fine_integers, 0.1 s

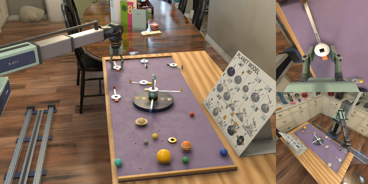R 712 470 23, 0 0 -100, 98 -18 0, 46. Camera 594 -1371 819, 12 88 -47, 99 -14 -2
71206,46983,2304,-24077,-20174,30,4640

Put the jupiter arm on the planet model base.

71207,46982,3804,-24078,-20183,8,3716
